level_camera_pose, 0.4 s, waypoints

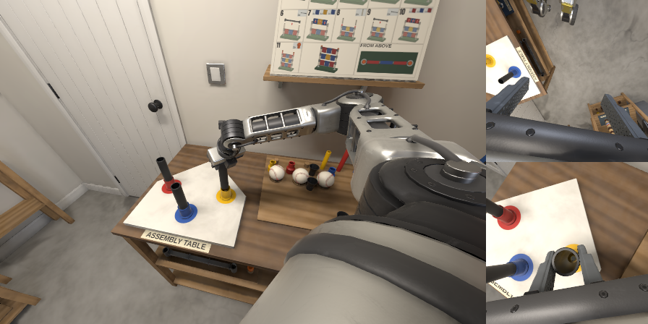R -78 392 451, -26 87 43, 85 -1 52, 33. L -302 16 -22, 0 100 0, -73 0 -68, 110. Base. Head -43 40. Camera 586, 0 64 77, 100 0 0
R481598363474587543585499552033 L425504245500600500427500432110 B500500500 E500500

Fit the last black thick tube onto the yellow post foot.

R481599363474587542585501552023
